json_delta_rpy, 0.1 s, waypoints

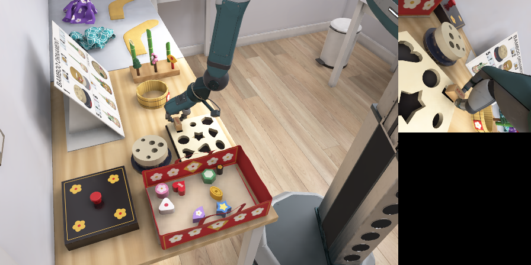R 599 -104 55, 11 -33 -94, 97 24 3, 7, tips 15 31 124, 16 62 125, 7 44 64. Base. Camera 479 674 780, 4 -70 -71, -100 -6 0

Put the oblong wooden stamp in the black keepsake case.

{"arm": {"position": {"x": 0.0, "y": 0.8, "z": -11.3}, "rotation": {"roll": -0.7, "pitch": 0.0, "yaw": 0.6}, "grip": 0.00, "thumb": {"thumb_x": 0.8, "thumb_y": 6.8, "thumb_z": -1.6}, "index": {"index_x": 1.0, "index_y": -6.7, "index_z": -2.3}, "middle": {"middle_x": -0.1, "middle_y": 0.0, "middle_z": 0.6}}, "base": {"forward": 1.1, "left": 0.0, "turn_left": 0.0}}
